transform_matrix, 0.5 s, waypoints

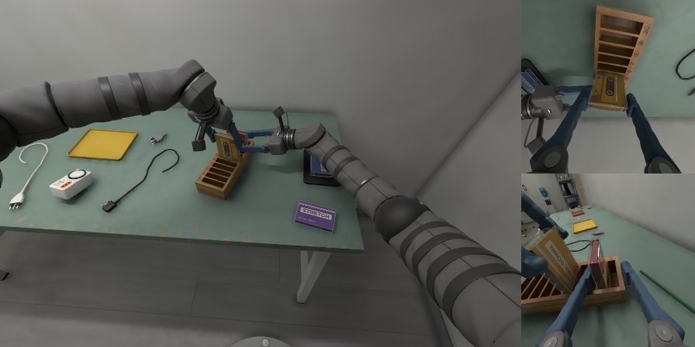R 724 80 62, 32 89 -34, 94 -34 0, 52. L 650 120 134, 38 -14 -91, 34 94 0, 69. Camera 97 2 623, 65 2 -76, 3 -100 0
right matrix: 0.117 0.942 0.315 0.724 0.321 -0.336 0.885 0.080 0.940 -0.002 -0.342 0.062; gripper: 0.052
left matrix: -0.860 0.336 0.384 0.650 0.307 0.942 -0.136 0.120 -0.408 0.001 -0.913 0.134; gripper: 0.069

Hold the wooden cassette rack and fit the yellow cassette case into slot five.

right matrix: 0.117 0.942 0.315 0.724 0.320 -0.336 0.886 0.080 0.940 -0.003 -0.341 0.062; gripper: 0.047
left matrix: -0.860 0.336 0.384 0.650 0.307 0.942 -0.136 0.120 -0.407 0.000 -0.913 0.099; gripper: 0.088
